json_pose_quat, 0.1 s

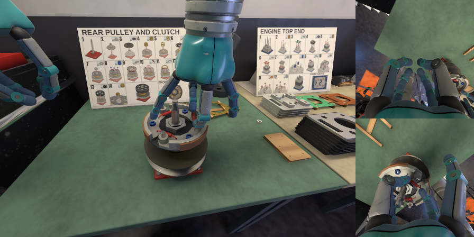R 338 -76 139, 7 2 -100, -99 9 -7, 29, tips 0 -21 122, 75 0 122, 0 21 122, -77 0 122. L 371 181 188, -1 -1 -100, 99 -13 0, 18, tips 0 15 123, 15 0 123, 0 -16 124, -15 0 123. Base. Head -9 38. Camera 162 -14 272, 78 -13 -62, -16 -99 0
{"right": {"position": [0.338, -0.076, 0.139], "rotation": [0.033, -0.674, 0.738, -0.016], "gripper": 0.029, "thumb": [0.000, -0.021, 0.122], "index": [0.075, 0.000, 0.122], "middle": [0.000, 0.021, 0.122], "ring": [-0.077, 0.000, 0.122]}, "left": {"position": [0.371, 0.181, 0.188], "rotation": [0.001, 0.753, 0.658, -0.004], "gripper": 0.018, "thumb": [0.000, 0.015, 0.123], "index": [0.015, 0.000, 0.123], "middle": [0.000, -0.016, 0.124], "ring": [-0.015, 0.000, 0.123]}, "base": [0.000, 0.000, 0.000], "head": [-0.163, 0.664]}

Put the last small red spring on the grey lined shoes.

{"right": {"position": [0.338, -0.076, 0.137], "rotation": [0.033, -0.673, 0.739, -0.018], "gripper": 0.013, "thumb": [0.000, -0.014, 0.120], "index": [0.076, 0.000, 0.122], "middle": [0.000, 0.012, 0.118], "ring": [-0.077, 0.000, 0.121]}, "left": {"index": [0.015, 0.000, 0.124], "ring": [-0.016, 0.000, 0.122]}}
